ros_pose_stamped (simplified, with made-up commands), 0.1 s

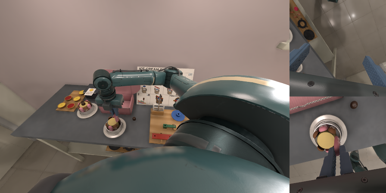R 412 -148 165, 0 -1 -100, -77 -64 1, 10. L 300 230 386, 0 0 -100, 0 100 0, 110. Base. Head -43 45. Camera 89 -56 581, 52 -49 -70, -69 -73 0
right_pose: {position: {x: 0.4118, y: -0.1476, z: 0.1652}, orientation: {x: 0.905, y: -0.425, z: 0.000, w: 0.005}}
right_gripper: {position: 0.0095}
left_pose: {position: {x: 0.2997, y: 0.2301, z: 0.3859}, orientation: {x: -0.001, y: 1.000, z: -0.002, w: 0.002}}
left_gripper: {position: 0.1100}
base: {forward: 0.0000, left: 0.0000, turn_left: 0.000}
head: {pan: -0.756, tilt: 0.780}

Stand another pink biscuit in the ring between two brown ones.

right_pose: {position: {x: 0.4104, y: -0.1476, z: 0.1452}, orientation: {x: 0.905, y: -0.425, z: 0.000, w: 0.005}}
right_gripper: {position: 0.0078}
left_pose: {position: {x: 0.2999, y: 0.2298, z: 0.3857}, orientation: {x: -0.001, y: 1.000, z: -0.002, w: 0.002}}
base: {forward: -0.0001, left: 0.0000, turn_left: 0.000}
